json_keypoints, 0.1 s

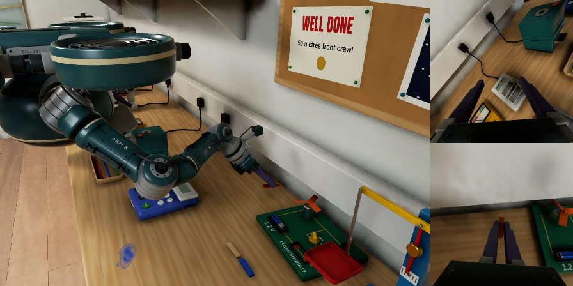R 520 -278 44, 68 -14 -72, -21 -98 0, 11. L 223 323 122, 73 -41 -55, -66 -63 -40, 80. Camera 18 -933 537, 40 82 -41, 90 -44 0
{"right": {"points": [438.7, -261.0, 131.2, 523.1, -263.2, 44.5, 516.6, -293.4, 44.5]}, "left": {"points": [135.8, 371.8, 188.3, 190.2, 291.4, 101.8, 256.2, 354.7, 142.2]}}

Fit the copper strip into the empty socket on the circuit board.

{"right": {"points": [437.6, -266.0, 147.4, 520.7, -273.3, 60.5, 516.4, -293.0, 60.5]}, "left": {"points": [135.9, 371.7, 188.2, 190.3, 291.4, 101.7, 256.2, 354.7, 142.1]}}
